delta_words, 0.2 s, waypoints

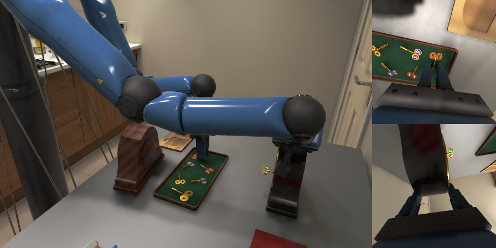R 272 338 589, 30 64 71, -92 0 39, 67. L 56 467 746, 3 100 -2, 42 0 91, 16. Base. Camera 493, 0 44 90, 100 0 0

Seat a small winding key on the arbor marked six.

R left 1 down 2 tipleft 1 close 10 L left 17 up 48 away 7 tipnear 16 tipright 36 open 25 B500500500
